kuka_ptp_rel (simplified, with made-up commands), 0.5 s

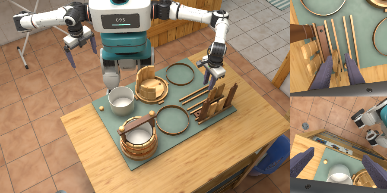R joints 115 49 -81 118 -61 106 31, 340 -190 279, 0 0 -100, -69 73 0, 128. L joints 96 70 -83 88 -88 102 -46, 457 453 168, 0 -1 -100, -90 -44 0, 33. Torso joints 385. Base. Camera 1320 127 1282, -58 -1 -81, 2 100 -2

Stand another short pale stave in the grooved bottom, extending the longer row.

L: PTP_REL {A1 -1.30, A2 1.36, A3 -0.15, A4 -3.78, A5 -1.35, A6 -1.37, A7 -2.68}
